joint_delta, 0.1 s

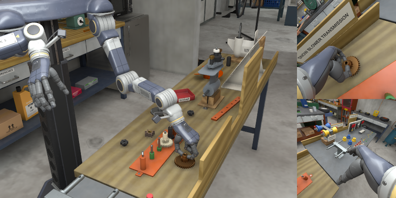R joints 60 91 -73 133 53 -102 122, 443 -220 324, 40 24 -88, 64 -77 8, 96, tips 15 -12 123, 21 106 124, 4 106 125, -13 107 122, -28 104 102. L joints -3 41 -8 52 -4 -57 24, 677 139 25, 1 -8 -100, -98 -18 0, 5, tips 18 -32 107, 18 -62 109, 7 -43 64, -10 -41 57, -22 -40 52. Torso joints 595. Base. Camera 1270 -583 735, -66 60 -44, 68 73 -2

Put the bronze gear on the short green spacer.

R501500501502500499501500t500500500i500500500r500500500 L502491501565506448488495t503477485i505524483m500499499r500499499l500500500 B500500500
